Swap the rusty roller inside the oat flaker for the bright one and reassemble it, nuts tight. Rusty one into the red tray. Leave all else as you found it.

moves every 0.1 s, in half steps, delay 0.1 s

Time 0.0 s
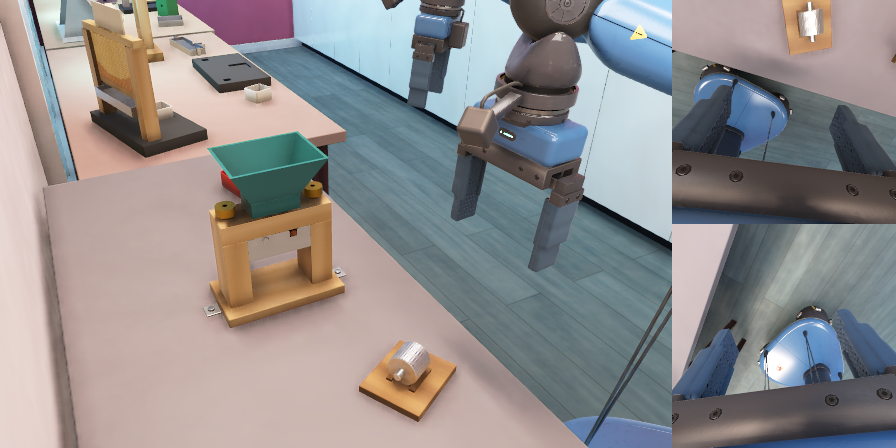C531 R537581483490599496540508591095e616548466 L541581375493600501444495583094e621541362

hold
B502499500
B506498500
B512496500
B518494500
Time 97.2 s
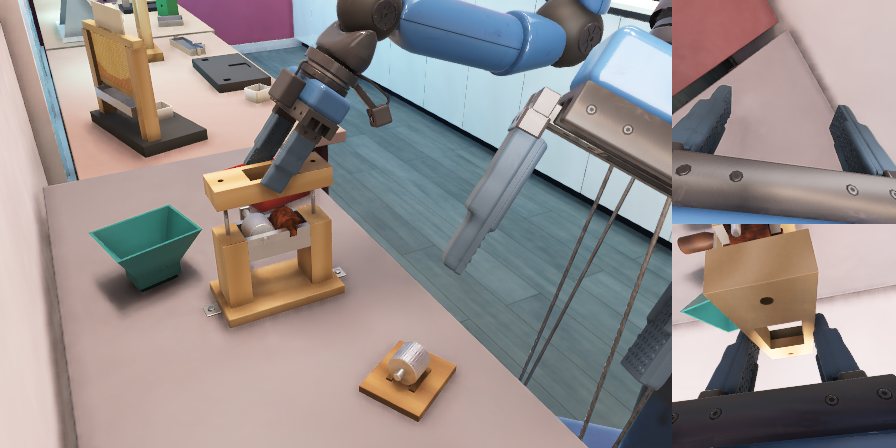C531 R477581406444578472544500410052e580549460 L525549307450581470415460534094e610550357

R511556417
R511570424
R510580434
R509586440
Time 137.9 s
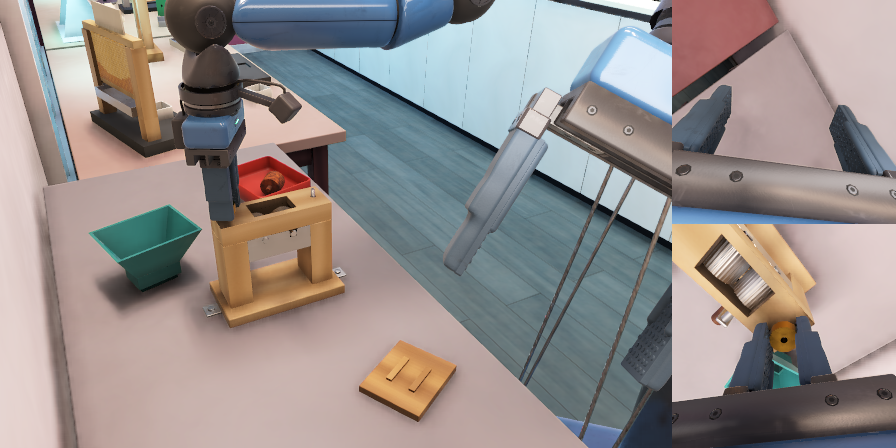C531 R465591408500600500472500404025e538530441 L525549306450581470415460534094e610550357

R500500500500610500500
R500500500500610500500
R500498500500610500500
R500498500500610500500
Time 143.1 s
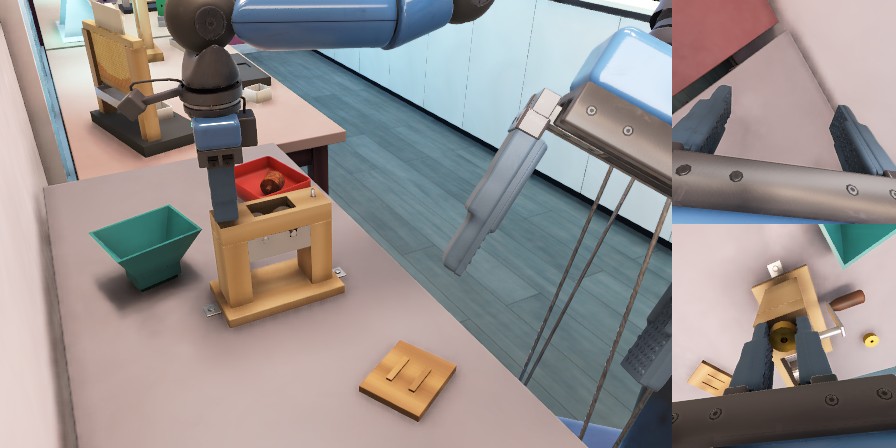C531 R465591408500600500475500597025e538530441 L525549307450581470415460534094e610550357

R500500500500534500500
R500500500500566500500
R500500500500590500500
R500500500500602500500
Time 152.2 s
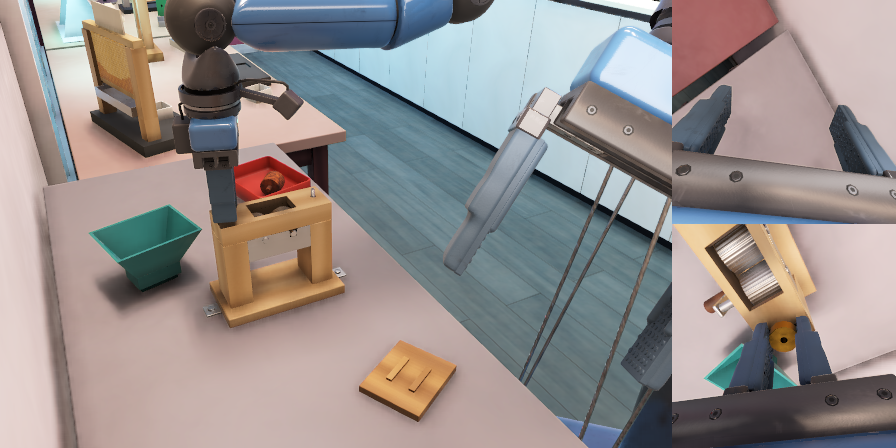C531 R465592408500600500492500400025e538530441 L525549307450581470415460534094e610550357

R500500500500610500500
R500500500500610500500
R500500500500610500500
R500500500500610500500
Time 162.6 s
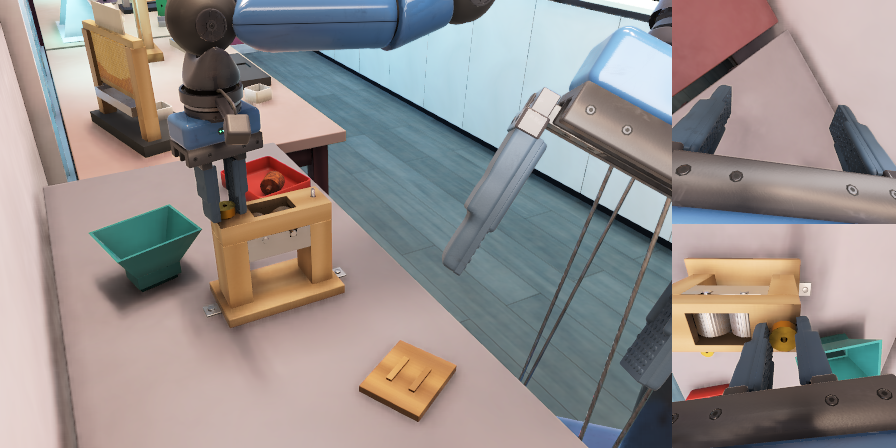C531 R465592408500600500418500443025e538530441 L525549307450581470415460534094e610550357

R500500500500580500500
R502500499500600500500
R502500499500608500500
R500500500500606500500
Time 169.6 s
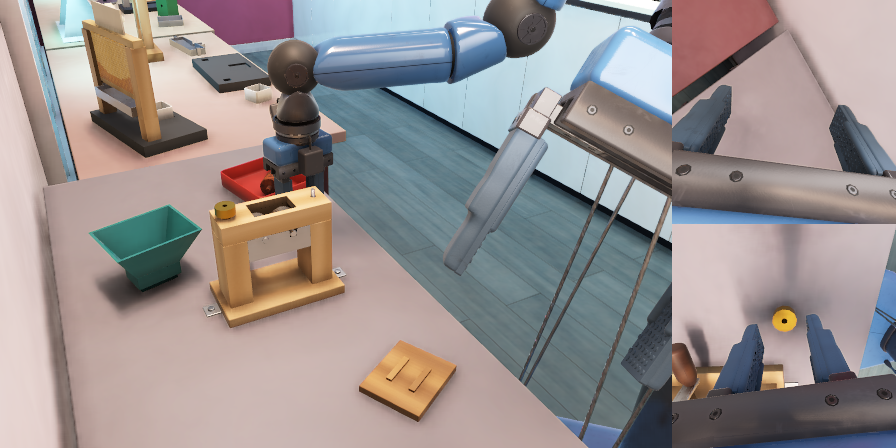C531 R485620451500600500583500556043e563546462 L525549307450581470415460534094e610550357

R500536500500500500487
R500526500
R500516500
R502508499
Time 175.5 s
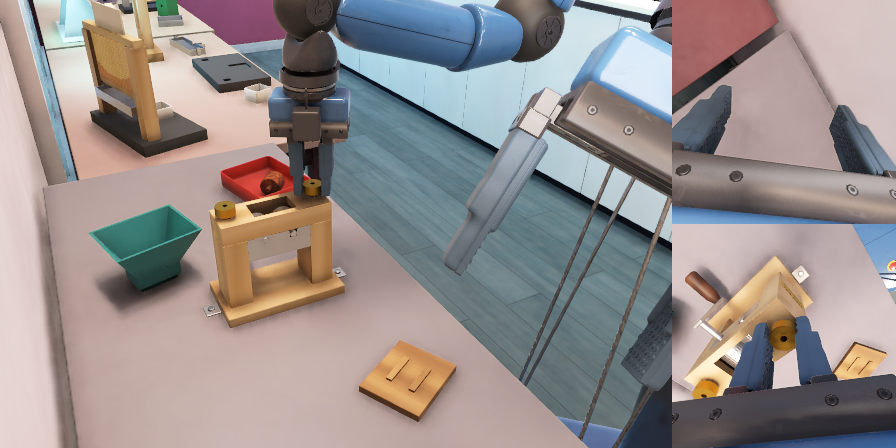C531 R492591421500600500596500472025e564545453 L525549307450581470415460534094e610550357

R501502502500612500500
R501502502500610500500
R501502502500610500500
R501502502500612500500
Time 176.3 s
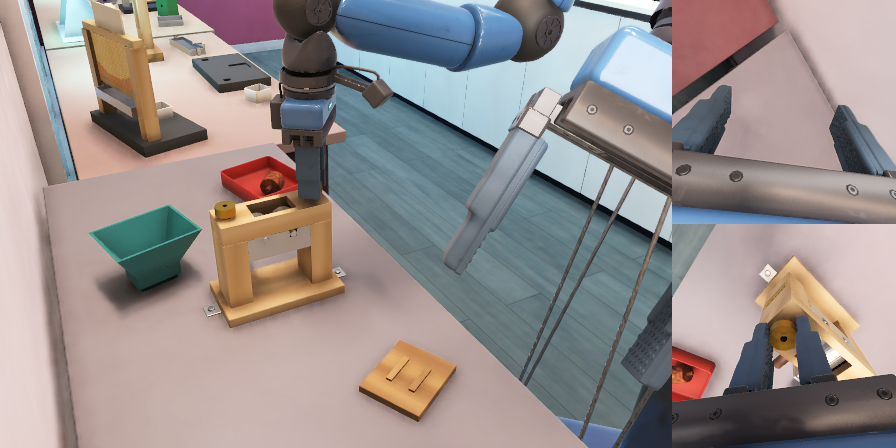C531 R492591422500600500462500408025e564545453 L525549307450581470415460535094e610550357

R502500499500612500500
R502500499500610500500
R502500499498610501500
R500500500498610501500
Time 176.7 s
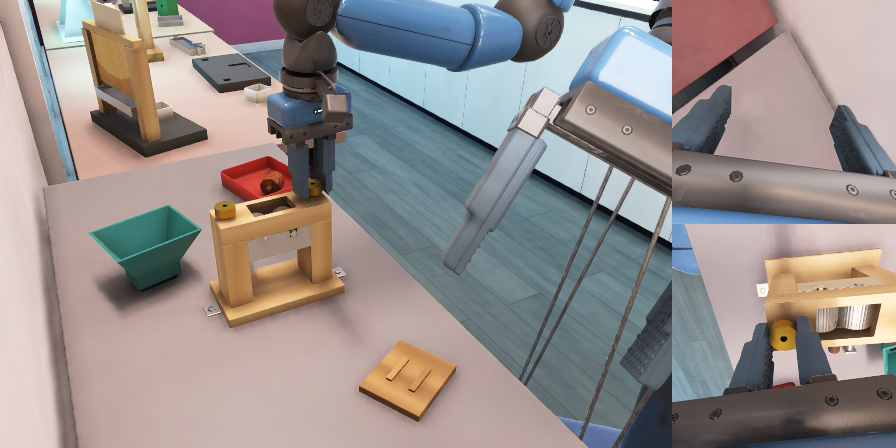C531 R492591422500600500406500467025e564545454 L525549307450581470415460535094e610550357

R500500500500610500500
R499500498500610500500
R499500498500610500500
R499500498500606500510
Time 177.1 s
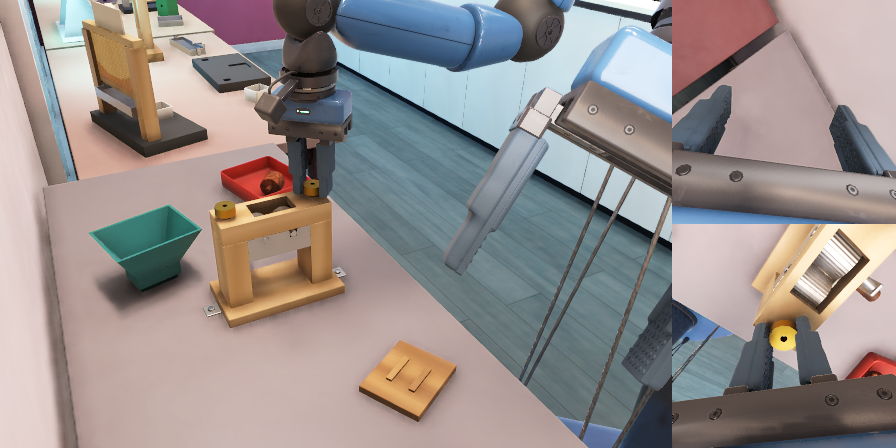C531 R492591422500600500412500548025e564545453 L525549307450581470415460534094e610550357

R499500498500586500509
R499500498500562500500
R499500498500532500500
hold
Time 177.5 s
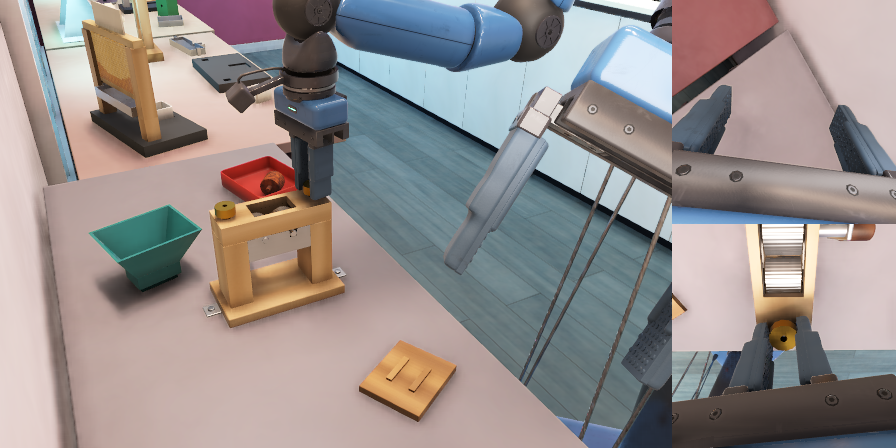C531 R492591421500600500444500583035e564545453 L525549307450581470415460534094e610550357

hold
hold
hold
hold
hold
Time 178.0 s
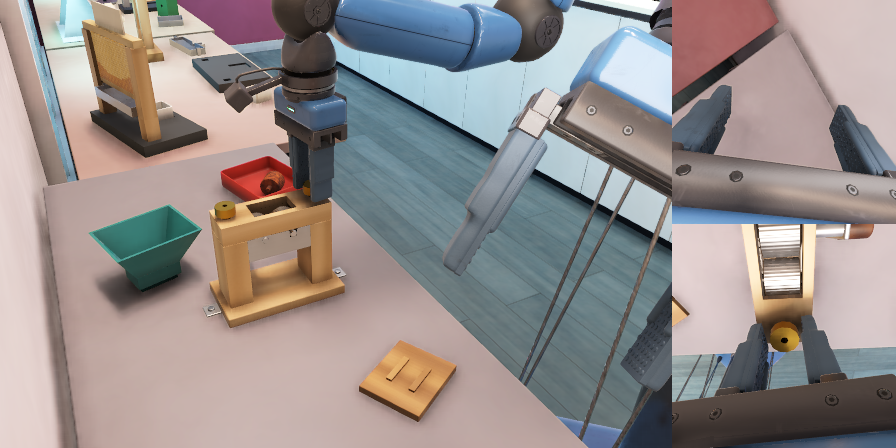C531 R492591421501600500444500583034e564545453 L525549307450581470415460534094e610550357

R500500500500468500500
R500500500500432500500
R500500500500408500500
R501500502500396500500
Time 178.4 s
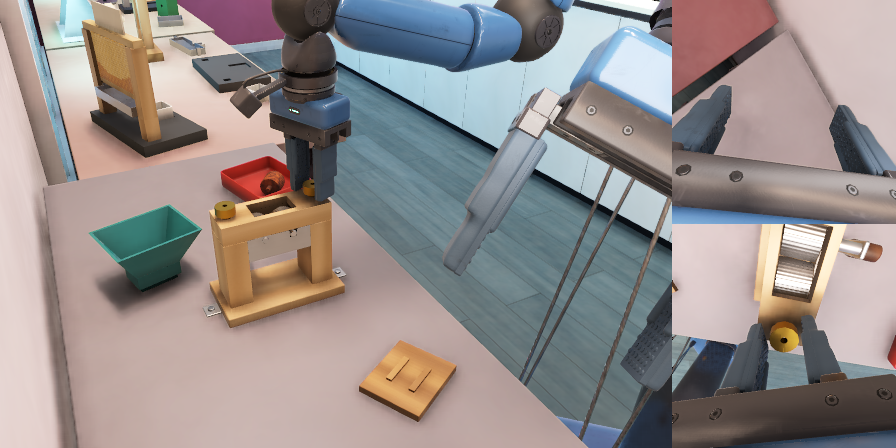C531 R492591421500600500414500552034e564545453 L525549307450581470415460534094e610550357

R501500502500392500500
R500500500498390501500
R500498500498390501500
R500498500500390500500
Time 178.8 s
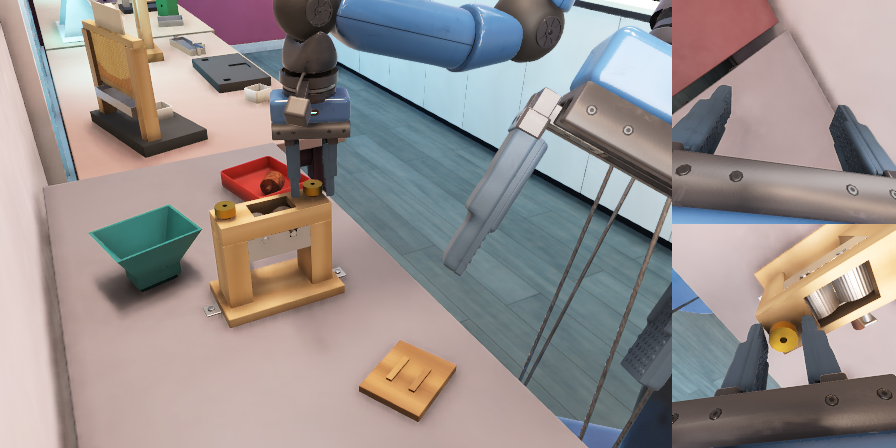C531 R492591422500600500408500462034e564545454 L525549307450581470415460534094e610550357

R500500500502390499500
R500500500500390500500
R500500500500390500500
R500500500500390500500
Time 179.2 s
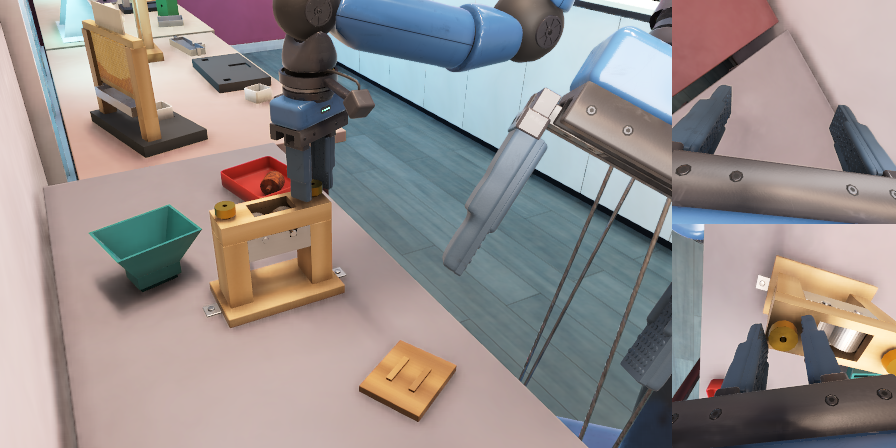C531 R492591422500600500457500410034e564545454 L525549307450581470415460534094e610550357

R502500499500390500500
R500500500500390500500
R500500500500390500500
R500498500500392500500
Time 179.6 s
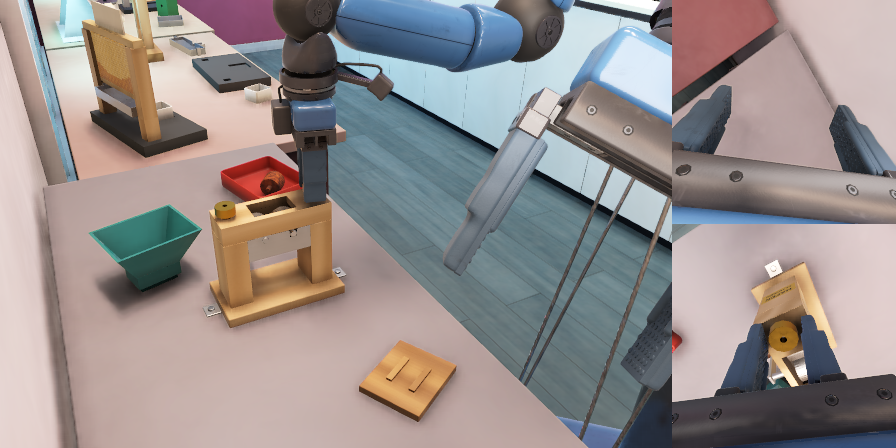C531 R492591421500600500538500408034e564545453 L525549307450581470415460534094e610550357

R501498502500390500500
R501500502500390500500
R500500500500390500500
R500500500500390500500
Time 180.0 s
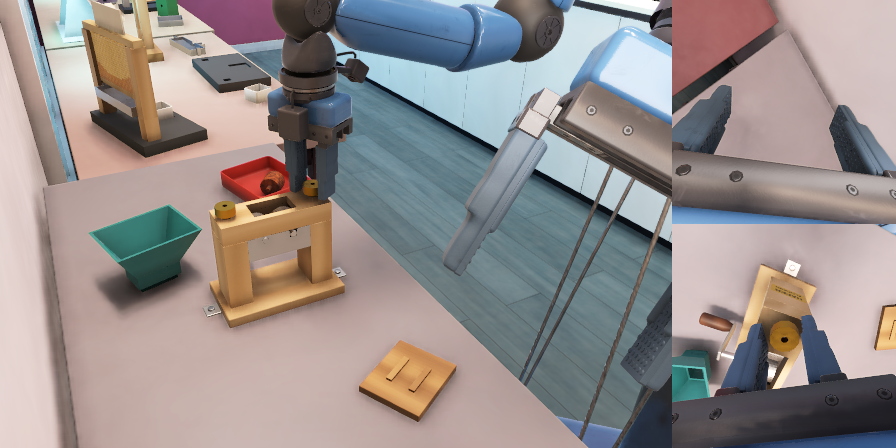C531 R492591422500600500594500466034e564545454 L525549307450581470415460534094e610550357

R502500499500390500500
R502500499501390502500
R500500500501390502500
R501500502500390500500
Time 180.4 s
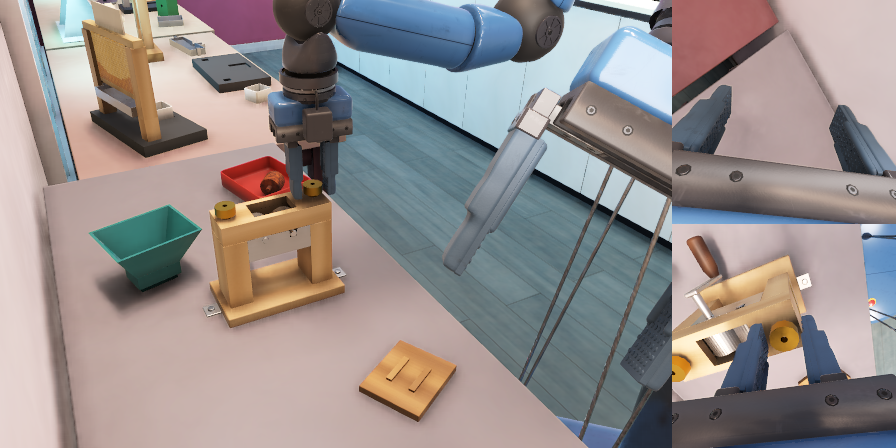C531 R492591421500600500588500548034e564545453 L525549307450581470415460534094e610550357

R501498502500390500500
R500498500500390500500
R500500500500390500500
R500500500500394500481
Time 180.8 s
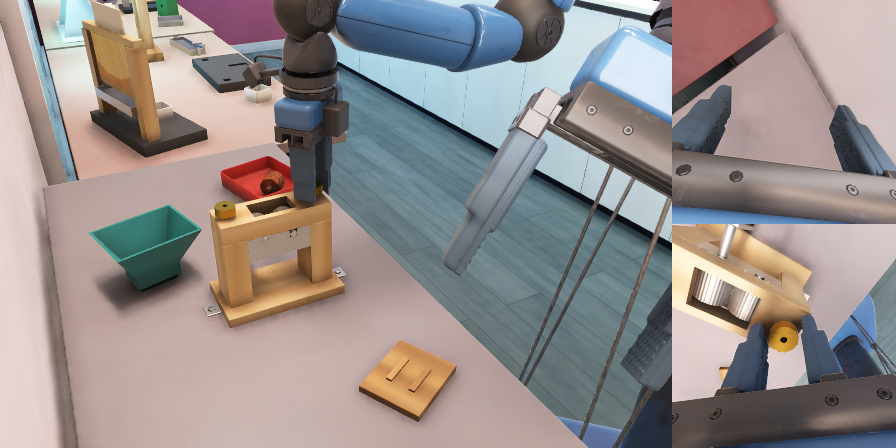C531 R492591422500600500523500597034e564545453 L525549307450581470415460534094e610550357

R500500500500414500500
R500500500500440500500
R500500500500468500500
hold
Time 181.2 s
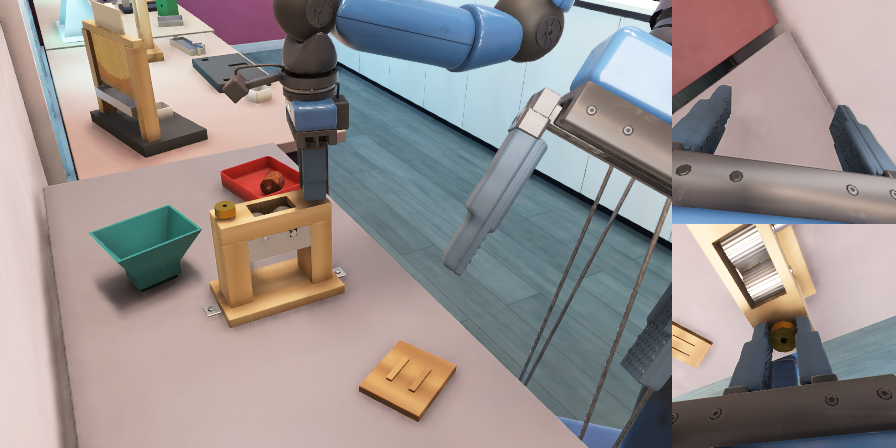C531 R492591421500600500476500597025e564545453 L525549307450581470415460534094e610550357

hold
R500500500500502500490
hold
R500500500500506500500
R500500500500532500500
R500500500500564500500
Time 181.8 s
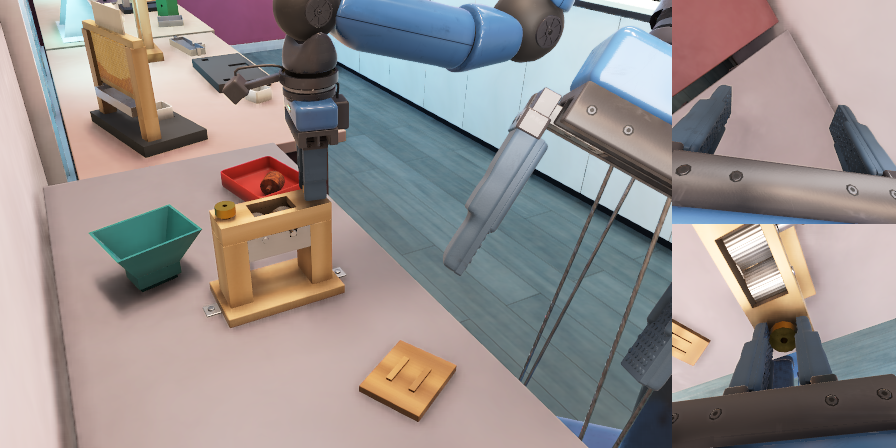C531 R492591422500600500481500598025e564545453 L525549307450581470415460534094e610550357

R500500500500590500500
R500500500500604500500
R500500500500608500500
R500500500500610500500
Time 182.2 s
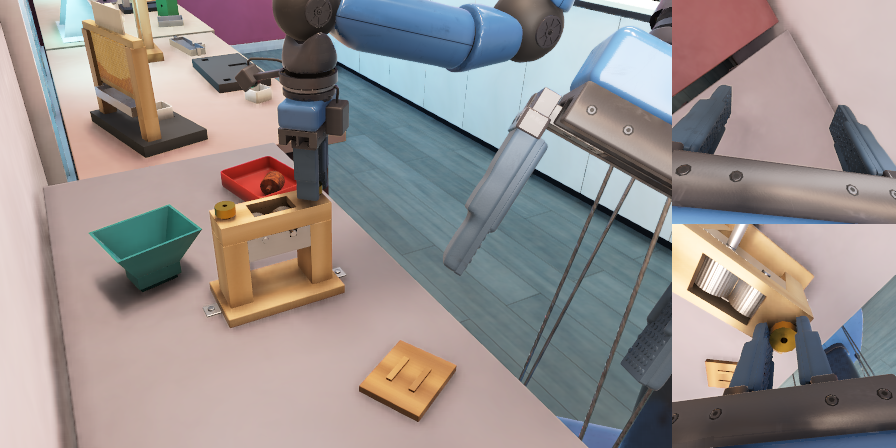C531 R492591422500600500548500588025e564545453 L525549307450581470415460534094e610550357

R500500500500610500500
R500500500500610500500
R500500500500610500500
R500500500500610500500
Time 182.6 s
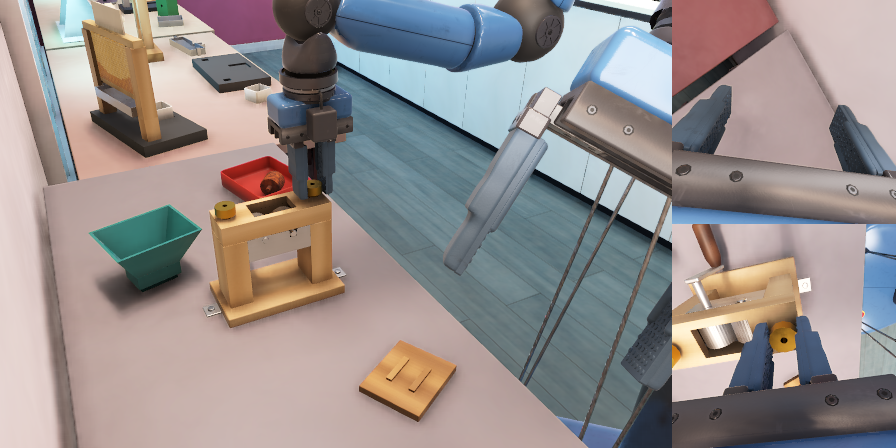C531 R492591422500600500597500523025e564545453 L525549307450581470415460534094e610550357

R500500500500610500500
R500500500500610500500
R500500500500610500500
R500500500500610500500
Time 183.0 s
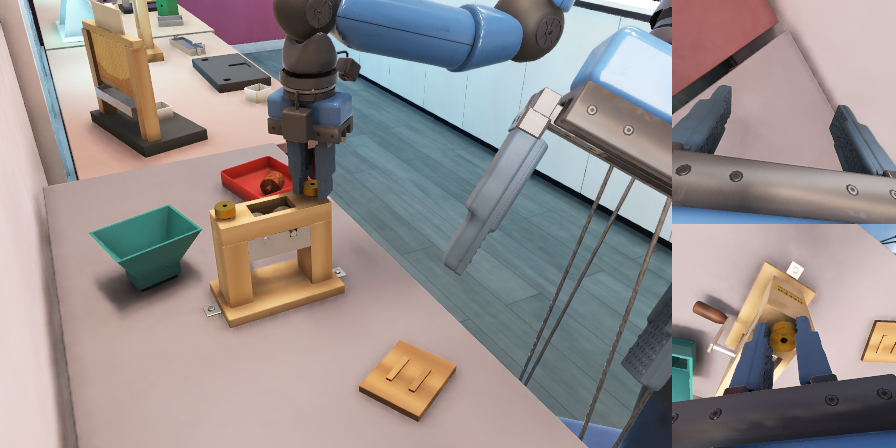C531 R492592422500600500582500443025e564545454 L525549307450581470415460534094e610550357

R500500500500610500500
R500500500500610500500
R500500500500610500500
R500500500500610500500
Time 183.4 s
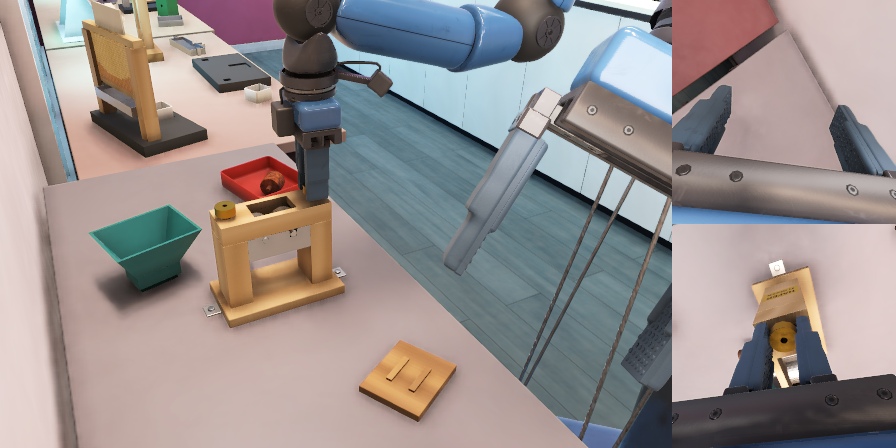C531 R492592422500600500513500401025e564545454 L525549307450581470415460534094e610550357

R500500500500610500500
R500500500500610500500
R500500500500610500500
R500500500500610500500
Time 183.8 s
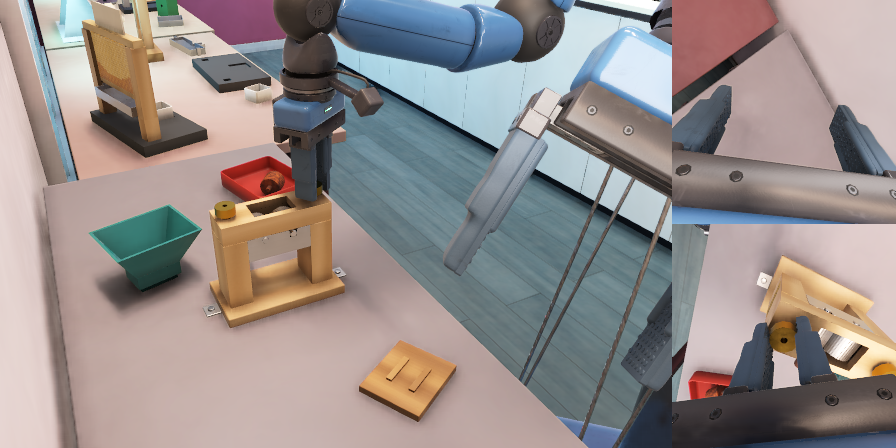C531 R492592421500600500435500424025e564545454 L525549307450581470415460534094e610550357

R500500500500610500500
R500500500500610500500
R500500500500610500500
R500500500500610500500
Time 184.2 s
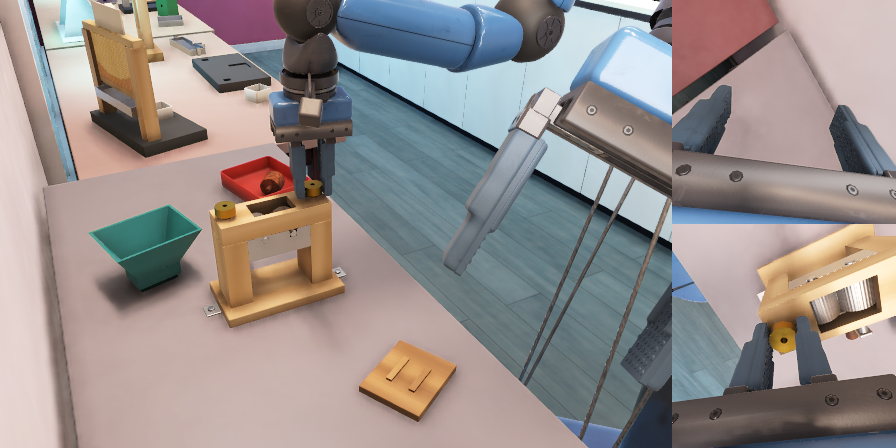C531 R492592421500600500400500498025e564545454 L525549307450581470415460534094e610550357

R500500500500610500500
R500500500500606500510
R500500500500586500509
R500500500500560500500
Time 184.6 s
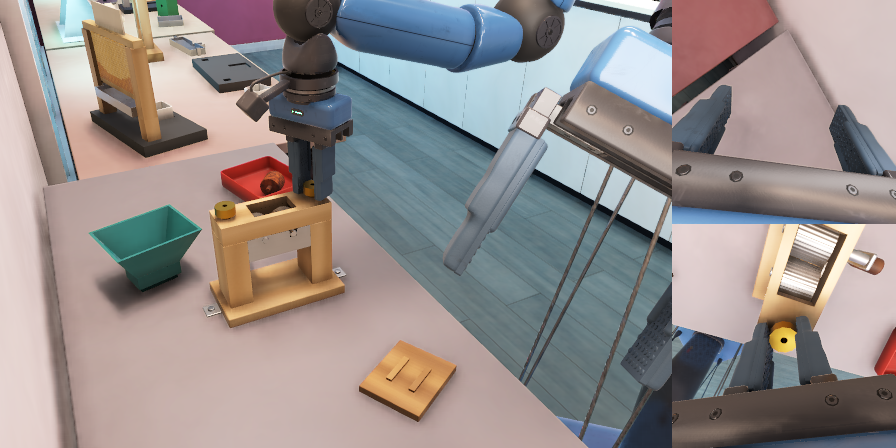C531 R492592421500600500429500570025e564545453 L525549307450581470415460534094e610550357

R500500500500532500500
hold
hold
hold
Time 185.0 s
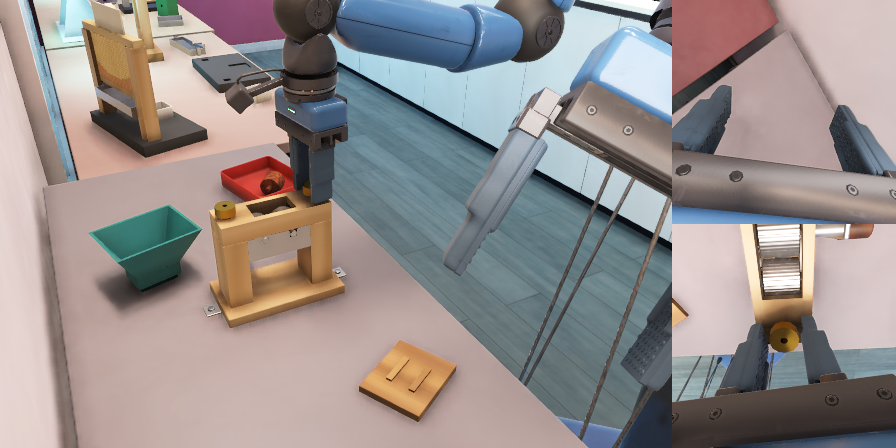C531 R492592421500600500445500583034e564545453 L525549307450581470415460534094e610550357

hold
R501498502500468500500
R500498500500432500500
R500500500500408500500
R500500500500396500500
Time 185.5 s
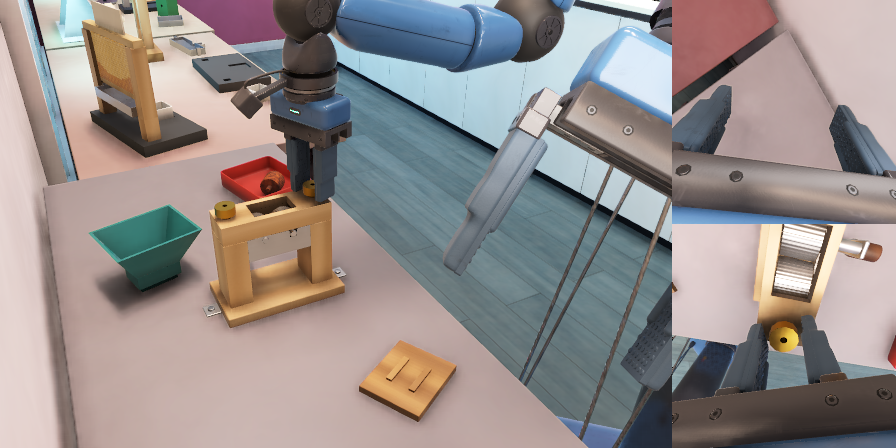C531 R492592421500600500410500543034e564545453 L525549307450581470415460534094e610550357

R500500500500392500500
R500500500500390500500
R500500500500390500500
R501500502500390500500
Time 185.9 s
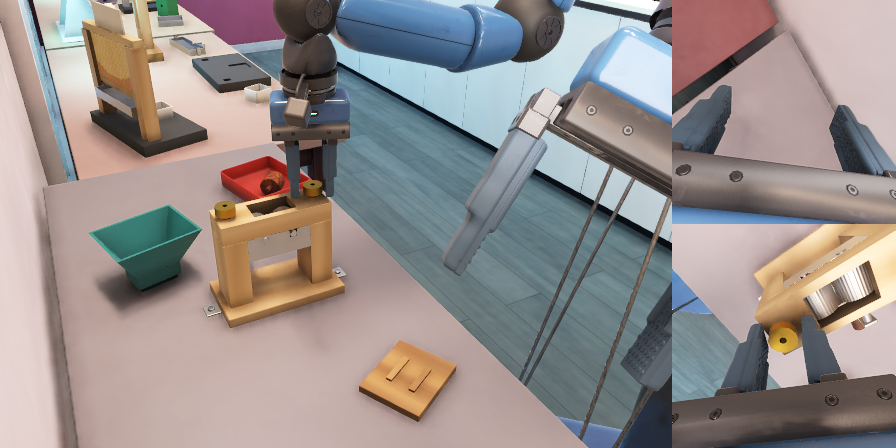C531 R492592421500600500404500472034e564545453 L525549307450581470415460534094e610550357

R503500501500390500500
R502498499500390500500
R500498500500390500500
R500498500500390500500
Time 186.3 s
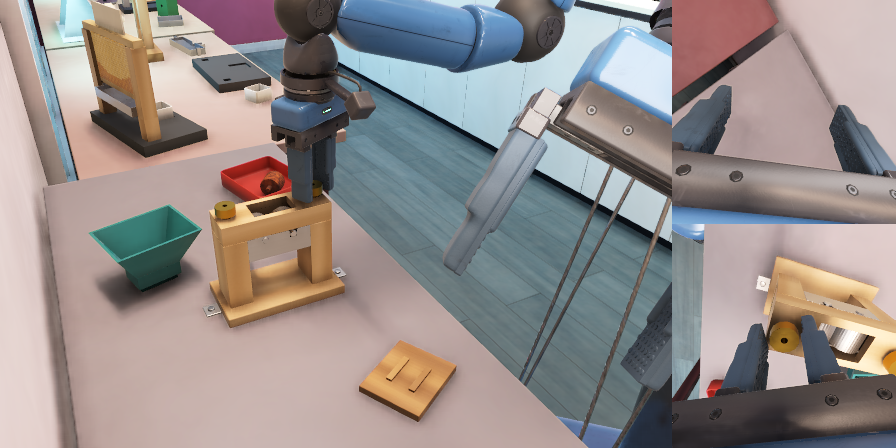C531 R492592422500600500457500410034e564545454 L525549307450581470415460534094e610550357

R500500500500390500500
R500500500500390500500
R500500500500390500500
R500500500500390500500
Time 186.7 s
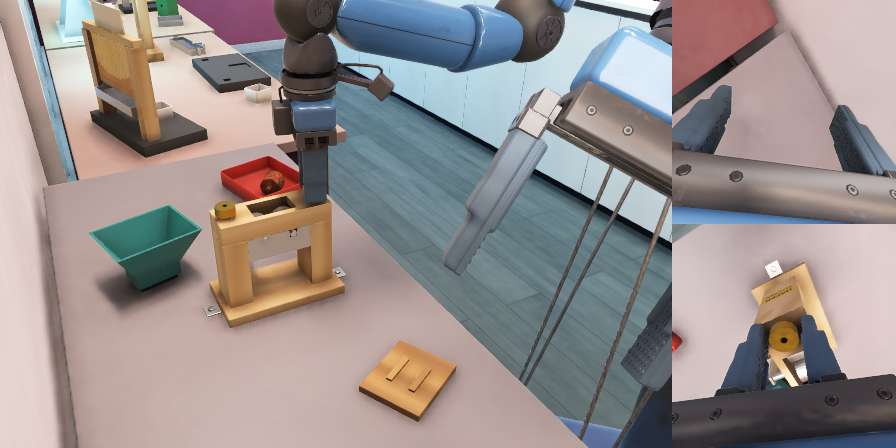C531 R492592421500600500538500408034e564545454 L525549307450581470415460534094e610550357

R500500500500390500500
R500498500500390500500
R500498500501390502500
R500500500501390502500
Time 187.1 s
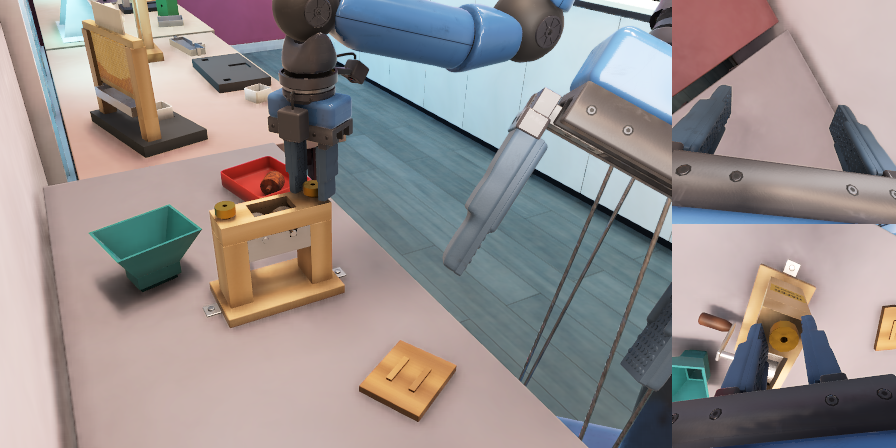C531 R492592421500600500594500467034e564545454 L525549307450581470415460534094e610550357

R501500502500390500500
R500500500500392500500
R500500500500392500500
R500500500500390500500
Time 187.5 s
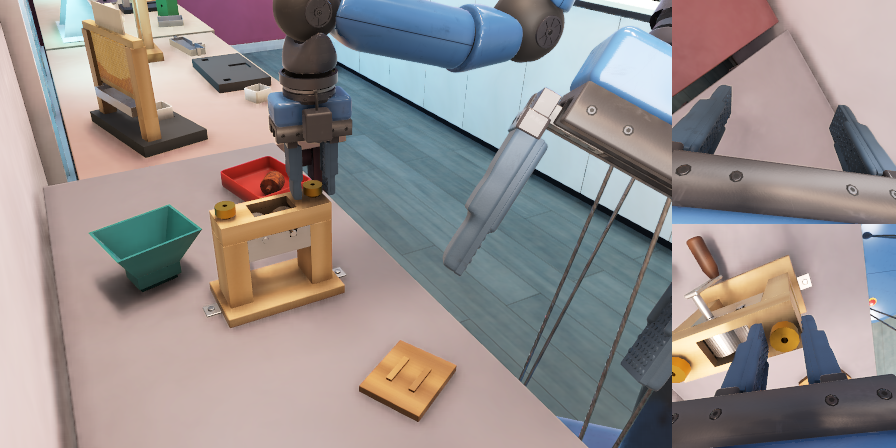C531 R492592421500600500588500547034e564545454 L525549307450581470415460534094e610550357

R500498500500390500500
R502498499500390500500
R503500501500390500500
R501500502500394500481
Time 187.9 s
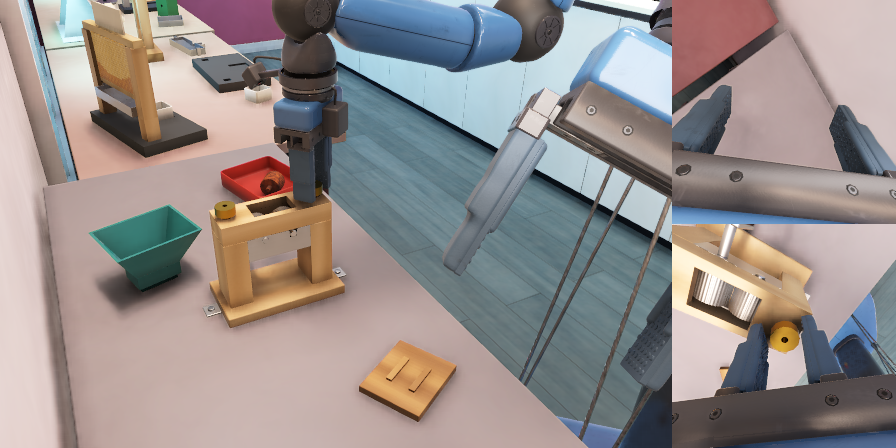C531 R492592421501600500524500597034e564545453 L525549307450581470415460534094e610550357

R500500500500414500500
R500500500500440500500
R500500500500468500500
hold
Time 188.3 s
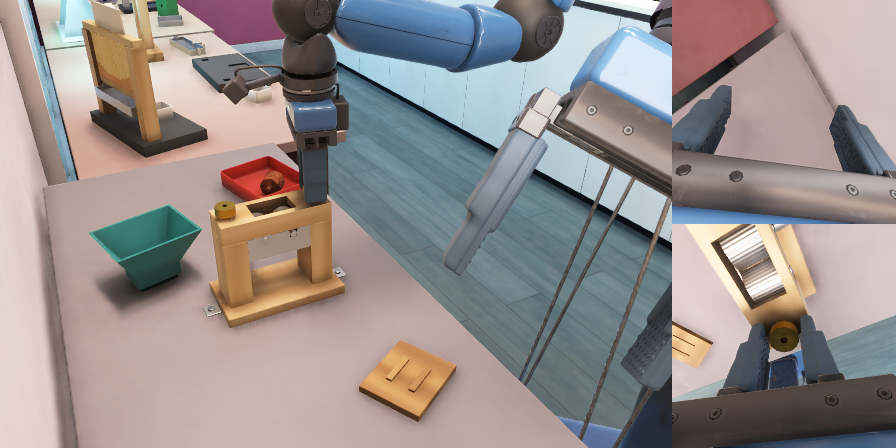C531 R492592422501600500476500597025e564545453 L525549307450581470415460534094e610550357

hold
R500498500500500500490
R500498500500500500490
R500498500500506500500
R500498500500534500500
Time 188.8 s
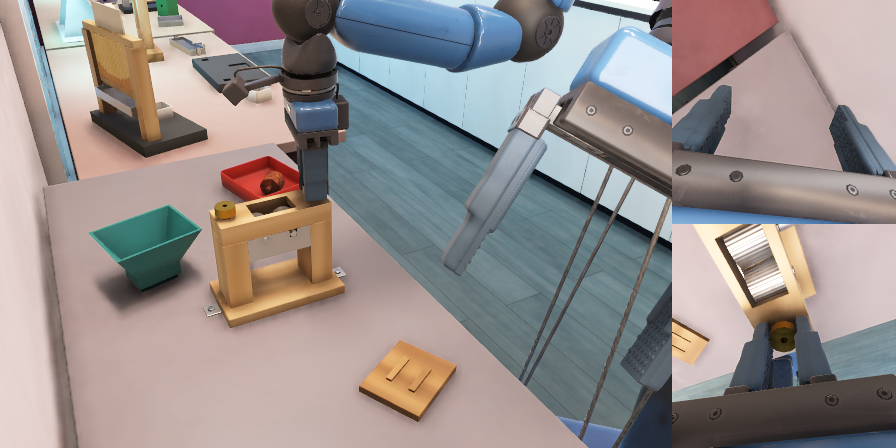C531 R492592422501600500477500597025e564545453 L525549307450581470415460534094e610550357

R500498500501566502500
R500498500501590502500
R500498500500602500500
R500498500500608500500
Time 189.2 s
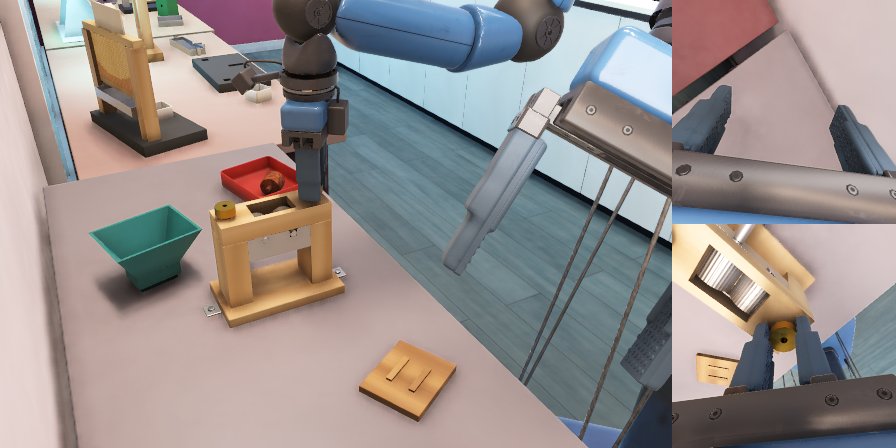C531 R492592422500600500539500592025e564545453 L525549307450581470415460534094e610550357

R500498500500610500500
R500498500500610500500
R500498500500610500500
R500498500500610500500
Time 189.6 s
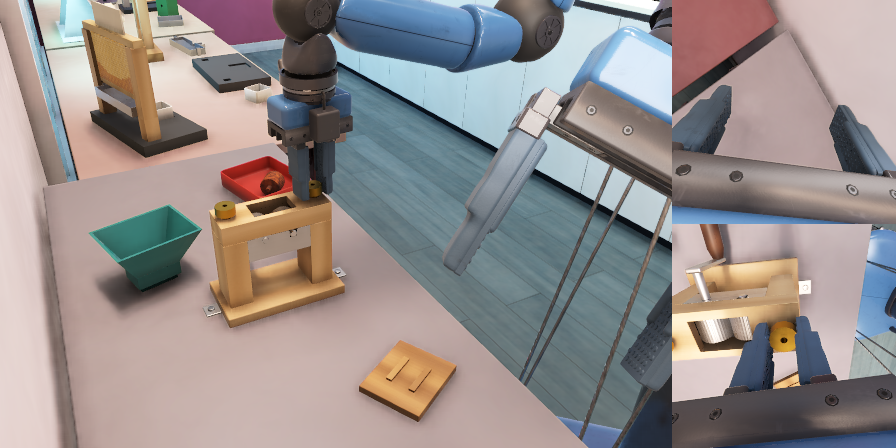C531 R492592422500600500595500533025e564545454 L525549307450581470415460534094e610550357

R500498500500610500500
R500498500500610500500
R500500500500610500500
R500498500500610500500
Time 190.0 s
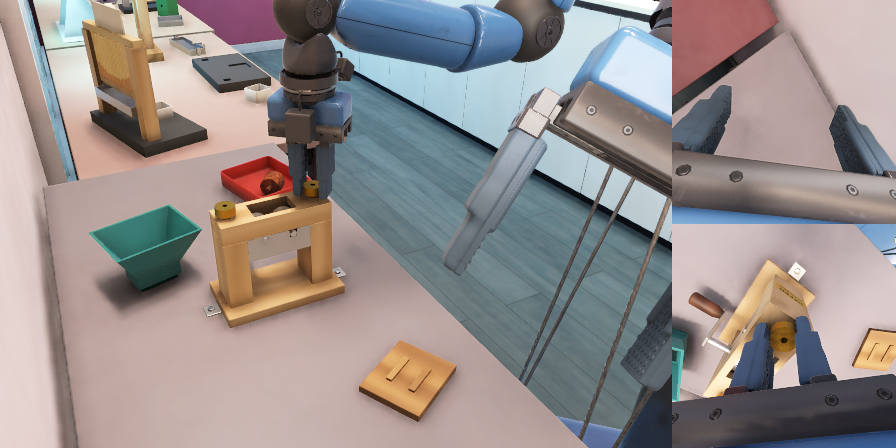C531 R492592422500600500588500452025e564545454 L525549307450581470415460534094e610550357

R500498500500610500500
R500498500500610500500
R500498500500610500500
R500500500500610500500
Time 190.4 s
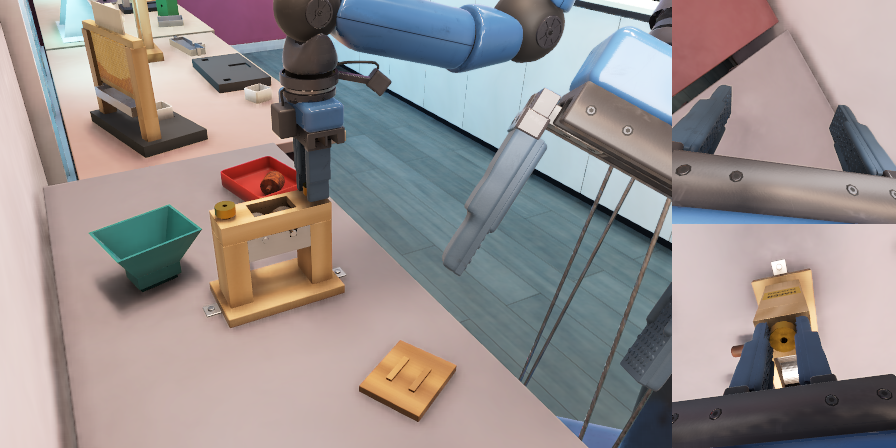C531 R492592422500600500523500403025e564545454 L525549307450581470415460534094e610550357

R500500500500610500500
R500498500500610500500
R500498500500610500500
R500498500500610500500
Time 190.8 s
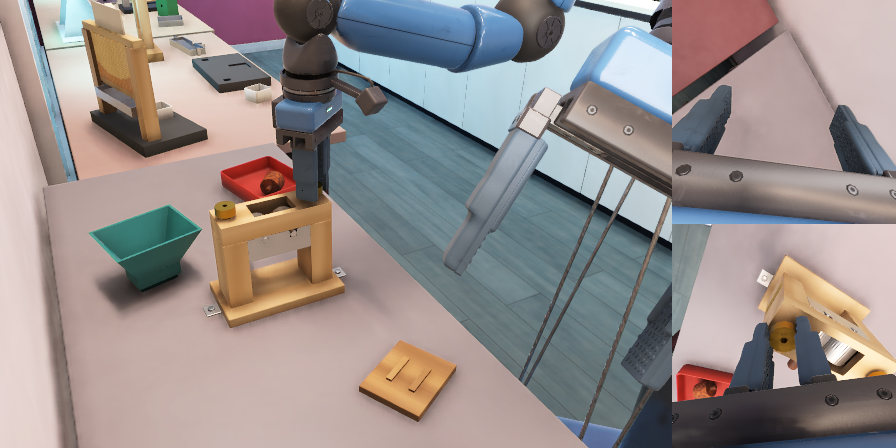C531 R492592422500600500443500418025e564545454 L525549307450581470415460534094e610550357

R500498500500610500500
R500498500500610500500
R500498500500610500500
R500498500500610500500
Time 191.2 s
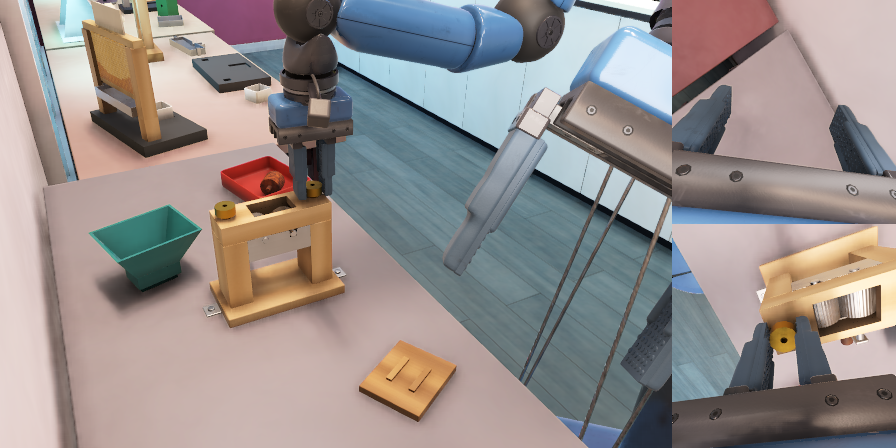C531 R492592422500600500401500488025e564545454 L525549307450581470415460534094e610550357

R500498500500610500500
R500498500500610500500
R500500500500606500510
R500498500500586500500
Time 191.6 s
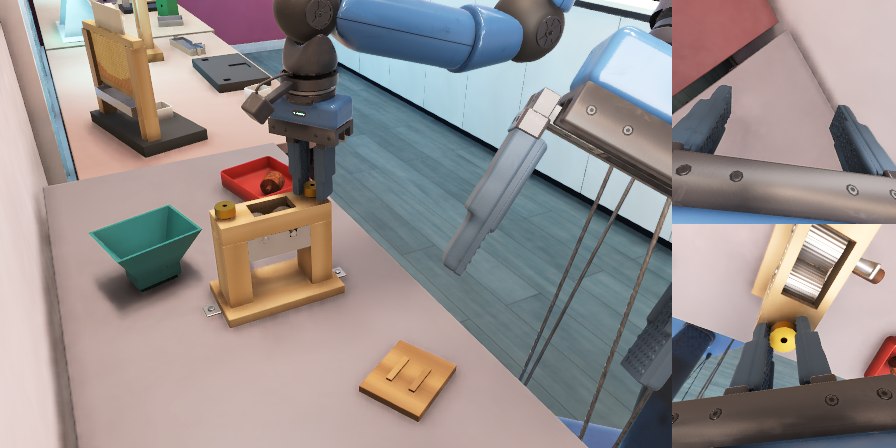C531 R492592422500600500424500564025e564545453 L525549307450581470415460534094e610550357

R500498500500560500500
R500500500500532500500
hold
hold
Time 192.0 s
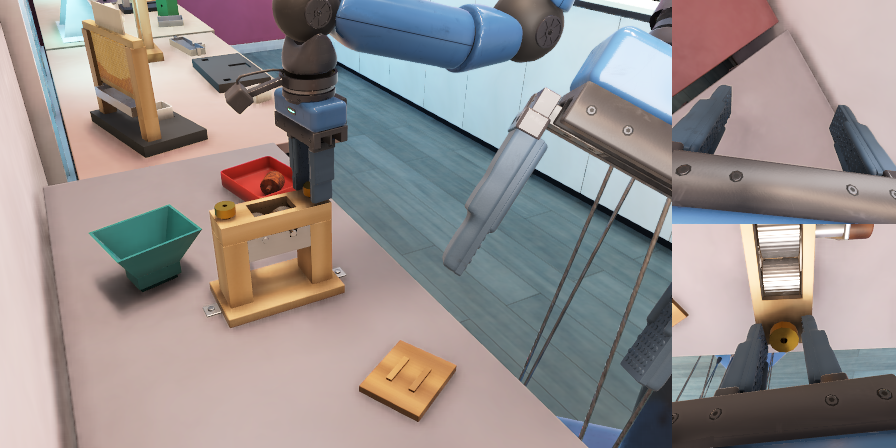C531 R492592421500600500445500583035e564545453 L525549307450581470415460534094e610550357

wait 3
R500500500500466500500
R500500500500432500500
R500500500500410500500
R501500502500396500500
